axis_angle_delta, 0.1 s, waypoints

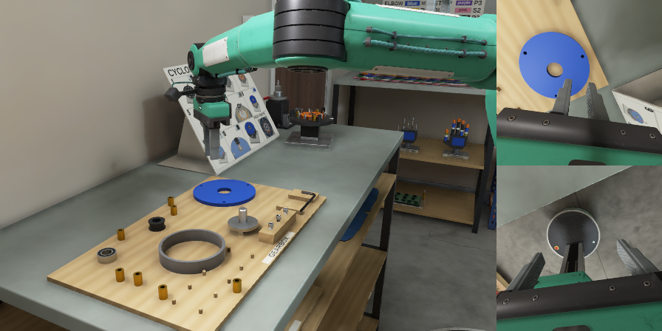R 347 -138 377, 0 1 -100, 0 -100 -1, 110. L 640 428 95, 0 0 -100, 89 -45 0, 23. Base. Camera -23 1126 403, 59 -74 -33, -78 -62 0

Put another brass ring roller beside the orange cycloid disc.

right position: -0.1 0.0 0.0; rotation: -1.00 -0.05 0.01 0.7
left position: -0.1 5.0 -1.0; rotation: 0.04 -0.05 1.00 6.5
base: 0.0 0.0 0.0
